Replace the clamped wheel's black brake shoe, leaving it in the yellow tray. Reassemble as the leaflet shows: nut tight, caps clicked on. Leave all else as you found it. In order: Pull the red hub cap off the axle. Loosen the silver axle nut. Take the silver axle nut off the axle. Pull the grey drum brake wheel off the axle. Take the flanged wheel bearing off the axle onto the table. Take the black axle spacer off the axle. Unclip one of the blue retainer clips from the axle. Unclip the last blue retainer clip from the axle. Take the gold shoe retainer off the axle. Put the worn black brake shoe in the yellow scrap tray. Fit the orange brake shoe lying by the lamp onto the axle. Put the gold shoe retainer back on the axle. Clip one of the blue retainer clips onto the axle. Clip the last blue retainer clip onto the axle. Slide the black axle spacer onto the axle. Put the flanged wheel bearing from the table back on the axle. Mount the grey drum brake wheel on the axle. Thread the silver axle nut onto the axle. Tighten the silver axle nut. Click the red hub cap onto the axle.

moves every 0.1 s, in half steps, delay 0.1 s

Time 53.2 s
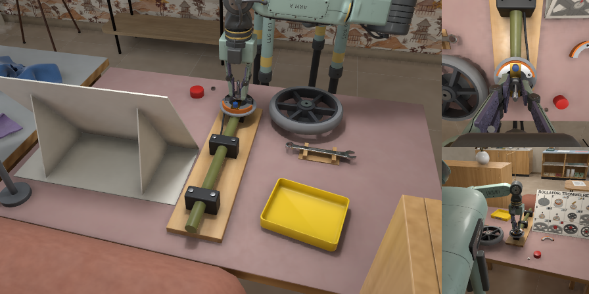C541 R504634464500600500403500524021e593588471

R500458500
R500430500
R501414502
R503416505
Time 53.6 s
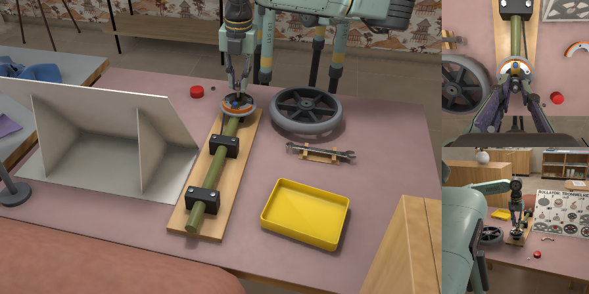C541 R504626464500600500403500524020e592584472

R504436514
R511472538
R518504565
R522538579
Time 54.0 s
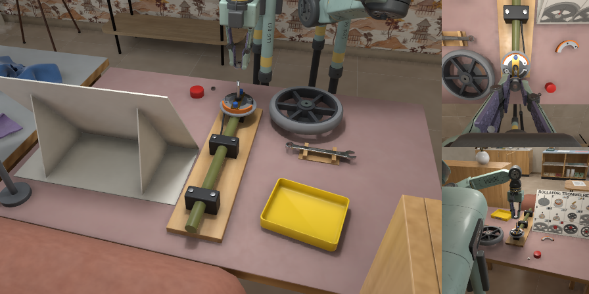C541 R505613468500600500403500524020e591578474

R522566574
R519586566
R516594554e523530495
R512602540e517532494
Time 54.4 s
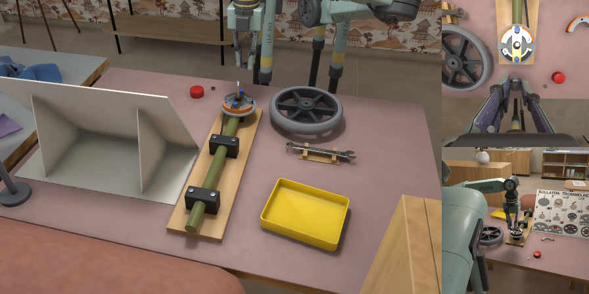C541 R510627485500600499403500524020e599583474

R508602528
R505594518
R503584512
R502562506
